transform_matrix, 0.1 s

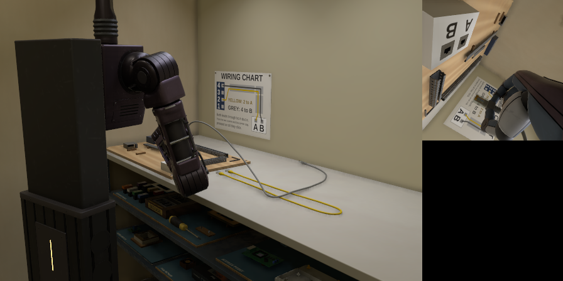R 470 47 986, 93 -30 -19, 31 95 2, 3, tips 14 27 90, 15 47 92, 6 38 52, -8 36 47, -19 36 42. Base. Camera -735 -927 1287, 79 58 -20, 59 -81 0
matrix: -0.176 0.313 0.933 0.470 0.084 0.950 -0.302 0.047 -0.981 0.025 -0.194 0.986; gripper: 0.003; thumb: 0.014 0.027 0.090; index: 0.015 0.047 0.092; middle: 0.006 0.038 0.052; ring: -0.008 0.036 0.047; little: -0.019 0.036 0.042
base: 0.000 0.000 0.000

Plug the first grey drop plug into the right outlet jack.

matrix: -0.185 0.290 0.939 0.449 -0.053 0.951 -0.304 0.062 -0.981 -0.106 -0.161 0.956; gripper: 0.000; thumb: 0.017 0.043 0.082; index: 0.018 0.033 0.083; little: -0.018 0.036 0.042
